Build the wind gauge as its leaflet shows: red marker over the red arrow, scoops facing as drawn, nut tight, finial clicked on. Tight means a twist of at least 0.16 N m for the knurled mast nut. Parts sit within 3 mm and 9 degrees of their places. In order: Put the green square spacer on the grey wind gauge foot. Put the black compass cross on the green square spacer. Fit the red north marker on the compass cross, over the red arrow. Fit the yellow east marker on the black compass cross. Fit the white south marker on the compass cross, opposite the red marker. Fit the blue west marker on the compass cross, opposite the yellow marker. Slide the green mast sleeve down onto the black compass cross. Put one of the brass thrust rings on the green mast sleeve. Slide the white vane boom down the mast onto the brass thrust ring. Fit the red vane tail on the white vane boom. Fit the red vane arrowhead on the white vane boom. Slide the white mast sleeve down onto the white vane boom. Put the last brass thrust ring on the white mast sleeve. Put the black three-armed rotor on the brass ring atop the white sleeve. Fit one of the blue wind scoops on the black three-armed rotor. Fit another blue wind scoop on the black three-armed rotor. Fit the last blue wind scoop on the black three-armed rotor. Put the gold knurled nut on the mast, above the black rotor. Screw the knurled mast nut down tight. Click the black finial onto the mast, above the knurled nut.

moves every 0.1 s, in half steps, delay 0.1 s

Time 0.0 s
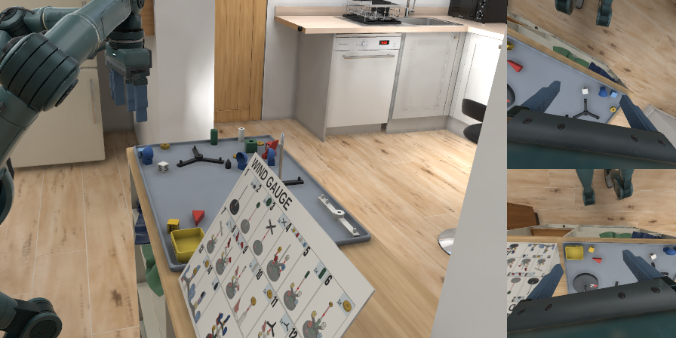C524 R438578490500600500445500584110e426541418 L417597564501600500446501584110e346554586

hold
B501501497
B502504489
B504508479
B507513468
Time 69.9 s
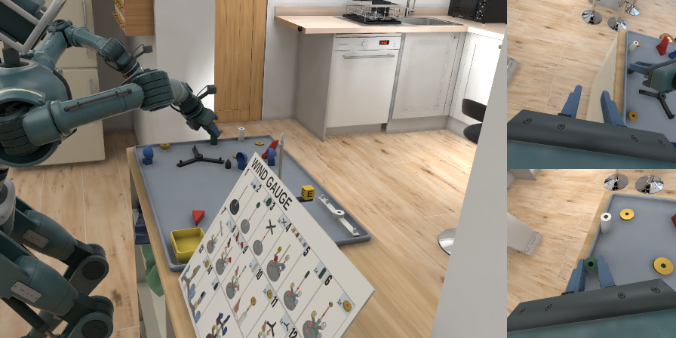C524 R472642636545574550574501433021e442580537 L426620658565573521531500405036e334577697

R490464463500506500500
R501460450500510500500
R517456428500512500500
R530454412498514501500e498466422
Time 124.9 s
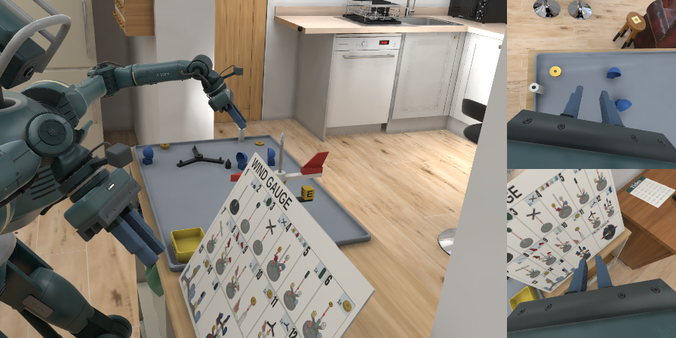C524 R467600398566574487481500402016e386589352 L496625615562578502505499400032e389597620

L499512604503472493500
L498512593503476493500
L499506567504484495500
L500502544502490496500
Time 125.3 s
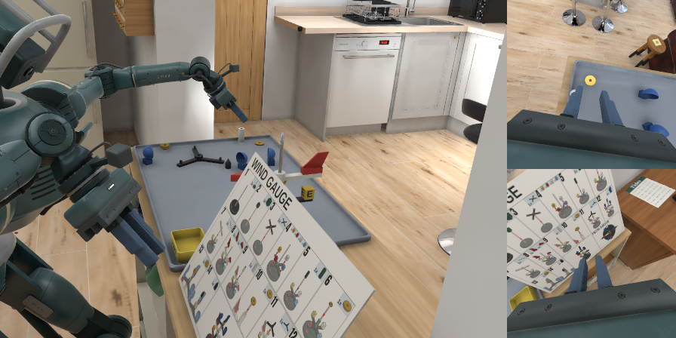C524 R467600398566574487481500402016e386589352 L496628638565574517526499404032e387598620

L501500522
hold
hold
hold
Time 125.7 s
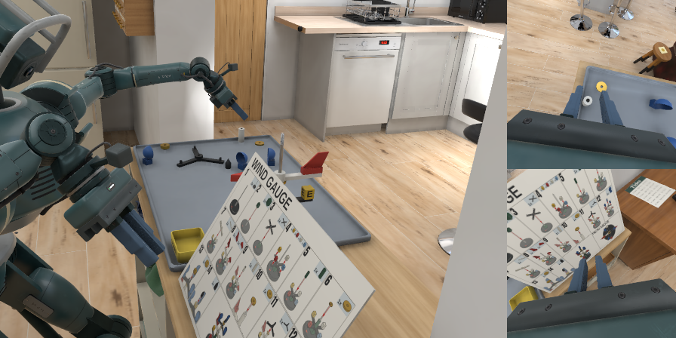C524 R467600398566574487481500402016e386589352 L496628644565573520530499405032e387599620

L499522498
L497542500
L498550501
L500546500
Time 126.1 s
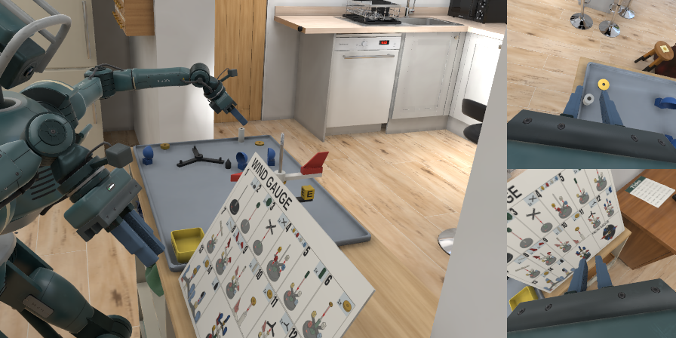C524 R467600398566574487481500402016e386589352 L496634644565573521531500405032e386599620

L502542499
L500532500500500500468
L499516498
L499506498
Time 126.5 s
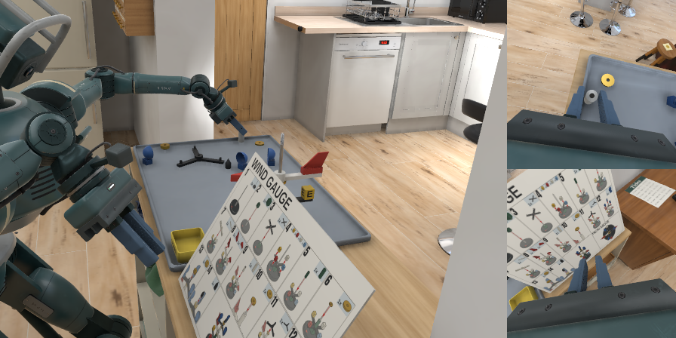C524 R467600398566574487481500402016e386589352 L496642644565573521531500405021e386600620

hold
L500498500
L500482500
L502462499
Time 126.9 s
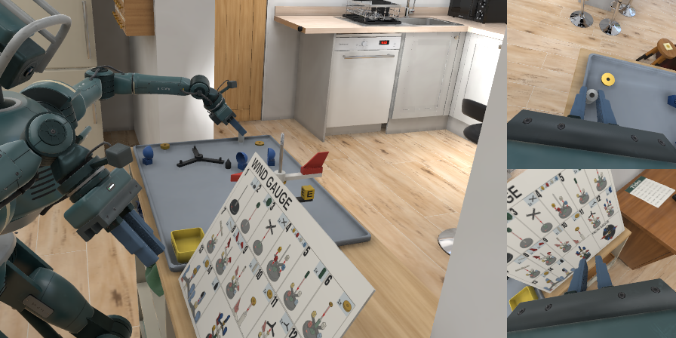C524 R467600398566574487481500402016e386589352 L496642644565573521531500405018e386600620

L505452484500504500500
L509454461501506502500
L515454432500508500500
L520456409500508500500
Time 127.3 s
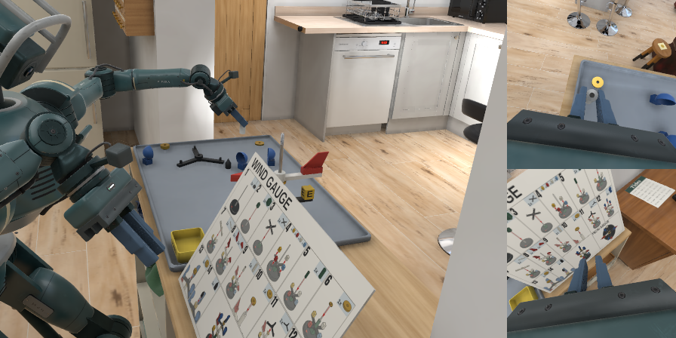C524 R467600398566574487481500402016e386589352 L497632638565573519528500404018e386599620

L524456396500508500500
L525458395500510500500
L524458394498512501500
L522458395498512501500
